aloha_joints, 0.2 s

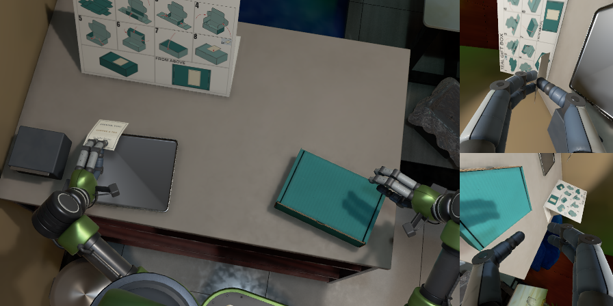R joints 3 5 115 20 -114 -66, 515 -90 217, 26 82 -51, 15 49 86, 36, tips 0 -28 145, 12 26 146, -12 26 146. L joints 68 -8 116 29 -93 -51, 393 546 178, 94 15 -31, -29 -12 -95, 0, tips 0 8 145, 12 -6 147, -12 -6 147. Torso joints 698. Base. Camera 134 137 1365, 28 9 -96, 33 -94 0
[1.184, -0.133, 2.024, 0.499, -1.615, -0.892, 0.00, 0.000, 0.008, 0.145, 0.012, -0.006, 0.147, -0.012, -0.006, 0.147, 0.044, 0.094, 2.014, 0.351, -1.989, -1.152, 0.29, 0.000, -0.028, 0.145, 0.012, 0.026, 0.146, -0.012, 0.026, 0.146, 0.698, 0.000, 0.000, 0.000]

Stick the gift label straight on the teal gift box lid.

[0.954, -0.190, 2.145, 0.363, -1.643, -0.674, 0.00, 0.000, 0.002, 0.143, 0.012, 0.000, 0.144, -0.012, 0.000, 0.144, 0.045, 0.094, 2.014, 0.351, -1.989, -1.152, 0.29, 0.000, -0.027, 0.145, 0.012, 0.026, 0.146, -0.012, 0.027, 0.146, 0.698, 0.000, 0.000, 0.000]
